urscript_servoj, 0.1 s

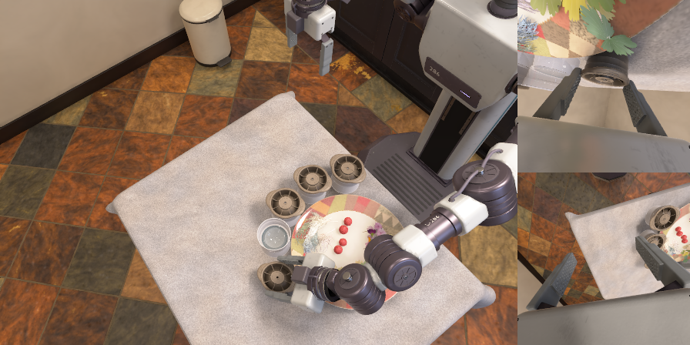R joints 156 7 -143 76 -84 70 128, 482 -179 1133, 0 0 -100, 0 100 0, 104. L joints 99 15 -128 29 -13 52 97, 814 127 897, 42 -62 -66, 83 56 0, 72. Torso joints 553. Camera 898 319 1771, -21 -44 -87, -81 58 -9
servoj([2.7187, 0.1272, -2.5037, 1.3237, -1.4661, 1.2226, 2.2415]) # right
rq_move(0) # right
servoj([1.7285, 0.2567, -2.2383, 0.5025, -0.2286, 0.9074, 1.6986]) # left
rq_move(79) # left
set_torso([0.553])

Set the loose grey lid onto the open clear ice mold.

servoj([2.7191, 0.1281, -2.5027, 1.3248, -1.4662, 1.2218, 2.2422]) # right
servoj([1.7484, 0.2580, -2.2391, 0.5073, -0.2410, 0.9159, 1.7008]) # left
rq_move(81) # left
